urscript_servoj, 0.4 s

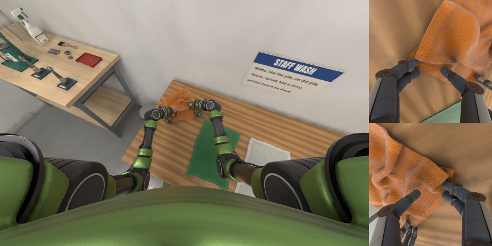R joints -6 9 85 46 -56 122, 606 -69 852, 20 24 -95, -60 -74 -31, 43, tips 0 -29 146, 12 31 147, -12 30 147. L joints -5 -1 97 43 -55 127, 551 88 852, 21 -22 -95, 66 -69 30, 42, tips 0 29 146, 12 -32 148, -12 -28 147. Torso joints 678. Base. Head 0 63. Camera 97 0 1663, 45 0 -89, 0 -100 0
servoj([-0.1064, 0.1568, 1.4896, 0.8034, -0.9714, 2.1264]) # right
rq_move(169) # right
set_thumb([0.000, -0.029, 0.146]) # right
set_index([0.012, 0.031, 0.147]) # right
set_middle([-0.012, 0.030, 0.147]) # right
servoj([-0.0950, -0.0126, 1.6928, 0.7429, -0.9570, 2.2147]) # left
rq_move(170) # left
set_thumb([0.000, 0.029, 0.146]) # left
set_index([0.012, -0.032, 0.148]) # left
set_middle([-0.012, -0.028, 0.147]) # left
set_torso([0.678])
set_base([0.000, 0.000, 0.0000])
set_head([-0.0016, 1.0994])

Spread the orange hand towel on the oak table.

servoj([-0.1388, 0.2461, 1.4327, 0.7235, -1.1632, 2.0977]) # right
rq_move(174) # right
set_index([0.012, 0.028, 0.147]) # right
set_middle([-0.012, 0.028, 0.147]) # right
servoj([-0.1338, 0.0736, 1.6552, 0.6326, -1.1345, 2.2545]) # left
rq_move(173) # left
set_index([0.012, -0.029, 0.146]) # left
set_base([0.000, 0.000, 0.0002])
